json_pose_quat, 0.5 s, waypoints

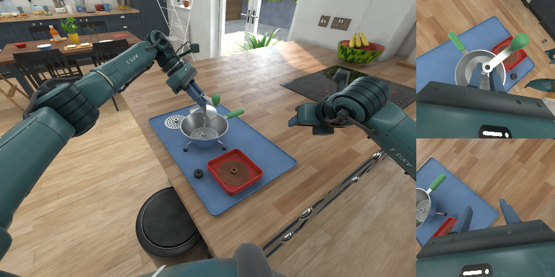R 579 -171 174, 67 7 -74, 10 -99 0, 61. L 625 139 188, -4 -65 -76, -100 6 0, 18. Base. Head 11 41. Camera 112 17 486, 74 15 -66, 20 -98 0
{"right": {"position": [0.579, -0.171, 0.174], "rotation": [0.018, -0.931, -0.048, -0.360], "gripper": 0.061}, "left": {"position": [0.625, 0.139, 0.188], "rotation": [0.255, 0.641, -0.683, 0.240], "gripper": 0.018}, "base": [0.000, 0.000, 0.000], "head": [0.200, 0.720]}

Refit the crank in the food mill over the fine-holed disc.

{"left": {"position": [0.625, 0.139, 0.176], "gripper": 0.008}}
